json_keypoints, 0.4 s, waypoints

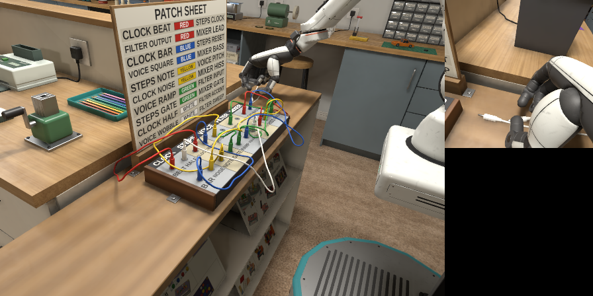R 644 -145 39, 5 42 -91, 99 -10 1, 8, tips 25 45 154, 25 88 156, 9 62 106, -14 57 94, -30 55 85. Base. Camera 245 830 421, 40 -76 -51, -87 -50 6
{"arm": {"points": [638.1, -195.7, 147.8, 630.2, -143.8, 39.1, 658.0, -146.7, 39.2], "thumb": [24.5, 45.4, 154.2], "index": [24.9, 87.8, 156.5], "middle": [9.0, 61.6, 105.8], "ring": [-13.8, 56.8, 94.1], "little": [-30.2, 55.4, 85.0]}, "base": [0.0, 0.0, 0.000]}

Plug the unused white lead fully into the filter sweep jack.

{"arm": {"points": [639.5, -152.1, 120.4, 627.9, -102.3, 10.9, 655.8, -102.3, 11.5], "thumb": [24.6, 45.2, 154.2], "index": [24.7, 87.4, 156.4], "middle": [8.9, 61.7, 106.1], "ring": [-13.9, 56.5, 93.6], "little": [-30.4, 56.0, 84.6]}, "base": [0.1, 0.1, 0.000]}
